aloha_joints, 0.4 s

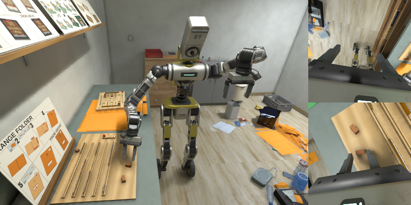R joints 26 41 -14 87 -148 78 25, 549 -412 902, 48 -14 -87, -28 -96 0, 41. L joints 130 30 -110 81 -56 97 -133, 464 155 1226, 0 0 -100, 0 -100 0, 110. Torso joints 466. Base. Camera 1208 -337 1603, -87 7 -48, 8 100 2
[2.277, 0.517, -1.928, 1.415, -0.981, 1.692, -2.317, 1.00, 0.457, 0.710, -0.238, 1.520, -2.587, 1.353, 0.430, 0.37, 0.466, 0.000, 0.000, 0.000]

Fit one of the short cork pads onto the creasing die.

[2.278, 0.517, -1.928, 1.416, -0.980, 1.692, -2.316, 1.00, 0.477, 0.681, -0.260, 1.424, -2.602, 1.282, 0.401, 0.37, 0.466, 0.000, 0.000, 0.000]
